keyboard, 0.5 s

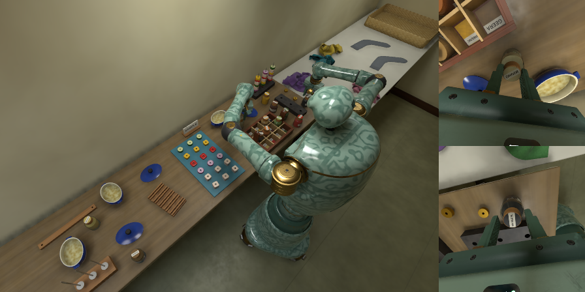R 605 1015 1129, 0 100 1, 69 0 -72, 48. L 150 1004 918, 0 100 0, -100 0 -5, 32. Base. Camera 1958, 2 82 58, 100 -2 0

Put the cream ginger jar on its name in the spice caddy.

L> d25 r101 s8 k1 e1 x32
